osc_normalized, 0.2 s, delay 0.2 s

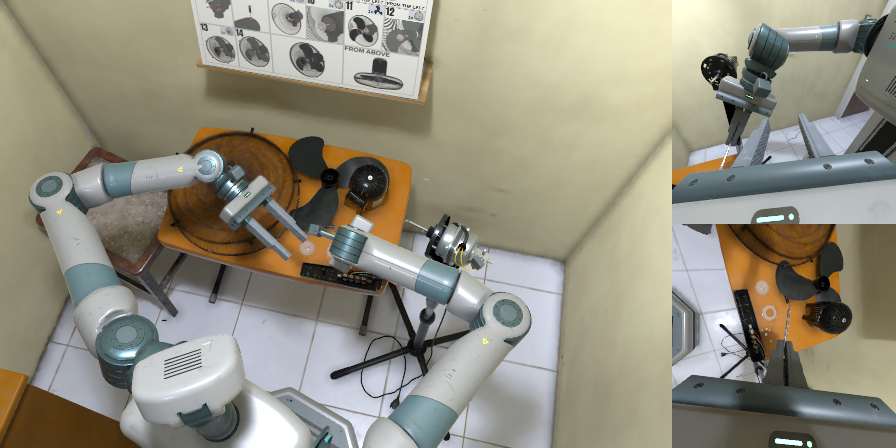R 582 47 859, 39 18 -90, 92 -6 38, 4. L 456 133 996, -17 -93 -34, -97 8 24, 53. Base. Camera 37 -262 2259, 36 24 -90, 50 -87 -3

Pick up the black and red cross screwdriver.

[-0.134, -0.036, 0.078, -0.233, -0.109, 0.571, 0.99, 0.000, 0.000, 0.000, 0.000, 0.000, 0.000, 0.17, 0.000, 0.000, 0.000]
